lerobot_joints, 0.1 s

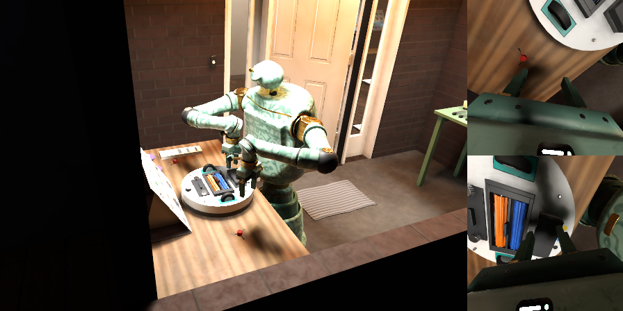R joints 91 13 -83 123 -138 123 142, 332 -5 145, 0 1 -100, -97 -25 -1, 44. L joints 108 58 -93 119 131 -111 22, 443 251 178, 0 0 -100, -97 -25 0, 68. Torso joints 260. Base. Camera 1245 1179 1022, -54 -69 -49, -80 60 3
{"right_j1.pos": 91.2, "right_j2.pos": 13.3, "right_j3.pos": -83.0, "right_j4.pos": 123.1, "right_j5.pos": -138.3, "right_j6.pos": 122.6, "right_j7.pos": 141.7, "right_grip.pos": 40, "left_j1.pos": 107.6, "left_j2.pos": 57.6, "left_j3.pos": -92.7, "left_j4.pos": 118.8, "left_j5.pos": 130.6, "left_j6.pos": -110.8, "left_j7.pos": 21.7, "left_grip.pos": 62, "t1.pos": 259.5, "forward.pos": 0.0, "left.pos": 0.0, "turn_left.pos": 0.0}

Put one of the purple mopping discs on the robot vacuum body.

{"right_j1.pos": 92.2, "right_j2.pos": 23.8, "right_j3.pos": -82.6, "right_j4.pos": 124.7, "right_j5.pos": -136.0, "right_j6.pos": 120.5, "right_j7.pos": 134.2, "right_grip.pos": 40, "left_j1.pos": 107.6, "left_j2.pos": 57.6, "left_j3.pos": -92.7, "left_j4.pos": 118.9, "left_j5.pos": 130.6, "left_j6.pos": -110.8, "left_j7.pos": 21.8, "left_grip.pos": 62, "t1.pos": 259.5, "forward.pos": 0.0, "left.pos": 0.0, "turn_left.pos": 0.0}
